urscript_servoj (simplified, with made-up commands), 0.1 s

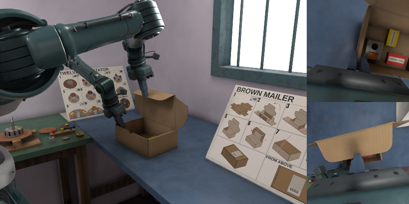R joints 105 10 -110 79 94 -70 69, 544 -4 223, 26 0 -97, 0 -100 0, 0. L joints 87 28 -116 100 59 -60 85, 495 110 61, 35 0 -94, 0 -100 0, 9. Torso joints 442. Base. Camera -71 -804 451, 61 75 -25, 77 -64 -2
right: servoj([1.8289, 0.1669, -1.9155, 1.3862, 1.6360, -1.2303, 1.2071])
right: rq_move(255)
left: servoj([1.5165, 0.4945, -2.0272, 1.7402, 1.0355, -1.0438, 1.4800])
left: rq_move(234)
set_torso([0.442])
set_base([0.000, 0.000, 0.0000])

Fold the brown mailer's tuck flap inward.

right: servoj([1.7913, 0.1405, -1.9587, 1.3342, 1.6293, -1.1791, 1.1879])
right: rq_move(254)
left: servoj([1.5162, 0.4929, -2.0282, 1.7393, 1.0353, -1.0460, 1.4818])
left: rq_move(255)
set_base([0.000, 0.000, -0.0001])
